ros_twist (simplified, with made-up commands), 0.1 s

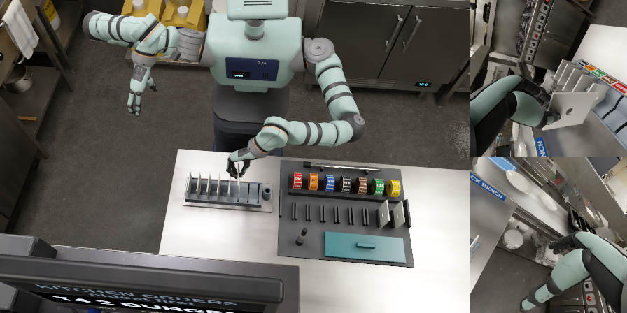R 396 -300 363, 0 0 -100, 92 -39 0, 81, tips 13 -10 103, 18 89 104, 3 90 105. L 527 -19 191, 37 0 -93, 1 100 0, 0, tips 12 -33 104, 19 -46 105, 5 -45 105. Base. Camera 1071 10 1249, -50 -4 -87, -8 100 0

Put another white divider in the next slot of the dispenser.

right_twist: {linear: {x: -0.001, y: -0.003, z: -0.001}, angular: {x: 0.00, y: 0.00, z: 0.00}}
right_gripper: {position: 0.081}
right_thumb: {thumb_x: 0.000, thumb_y: 0.000, thumb_z: 0.000}
right_index: {index_x: 0.000, index_y: 0.000, index_z: 0.000}
right_middle: {middle_x: 0.000, middle_y: 0.000, middle_z: 0.000}
left_twist: {linear: {x: -0.014, y: -0.006, z: -0.098}, angular: {x: -0.16, y: 0.11, z: -0.26}}
left_gripper: {position: 0.000}
left_thumb: {thumb_x: 0.000, thumb_y: 0.000, thumb_z: 0.000}
left_index: {index_x: 0.000, index_y: 0.000, index_z: 0.000}
left_middle: {middle_x: 0.000, middle_y: 0.000, middle_z: 0.000}
cmd_vel: {linear: {x: 0.000, y: 0.000}, angular: {z: 0.00}}
